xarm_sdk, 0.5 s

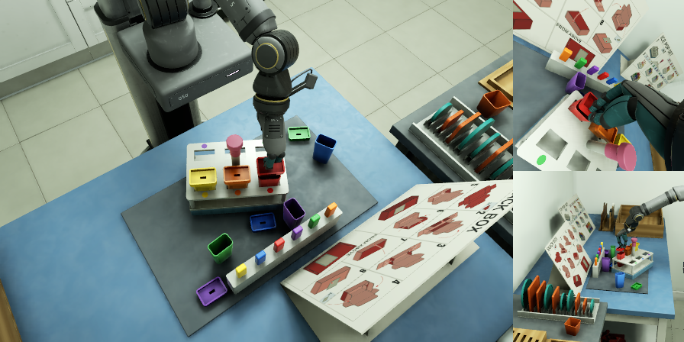R 515 -6 166, -18 0 -98, 85 -50 -16, 0, tips 13 34 104, 19 44 105, 4 45 105. Base. Camera 817 -258 785, -40 29 -87, 56 83 2
arm.set_servo_cartesian([515.4, -5.8, 166.1, -170.9, 5.3, 60.5])
arm.set_gripper_position(0)
arm.move_thumb(12.7, 34.0, 104.2)
arm.move_index(19.0, 44.0, 105.3)
arm.move_middle(4.1, 45.4, 105.4)
base.move(0.0, 0.0, 0.0)

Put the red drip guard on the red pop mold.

arm.set_servo_cartesian([514.7, -5.7, 154.4, -174.2, 6.0, 57.8])
arm.move_thumb(14.6, 48.5, 98.2)
arm.move_index(17.3, 34.9, 101.3)
arm.move_middle(3.8, 39.9, 102.7)
base.move(-0.1, 0.0, 0.0)
